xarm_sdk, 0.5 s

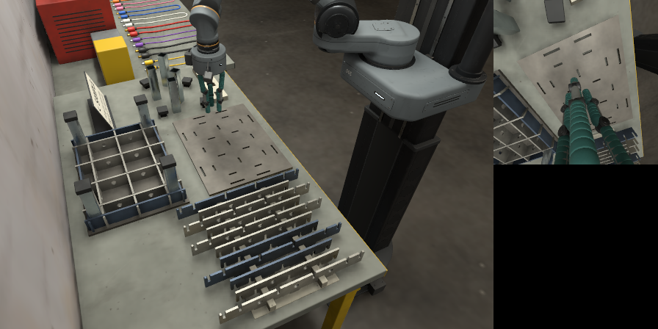R 494 -249 101, 0 0 -100, -94 -34 0, 27. Base. Camera 806 684 783, -30 -65 -70, -91 42 0
arm.set_servo_cartesian([493.8, -248.9, 100.9, 179.9, -0.1, -70.0])
arm.set_gripper_position(177)
base.move(0.0, 0.0, 0.0)

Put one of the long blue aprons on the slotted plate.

arm.set_servo_cartesian([510.7, -128.9, 100.8, 180.1, 0.1, -66.6])
arm.set_gripper_position(161)
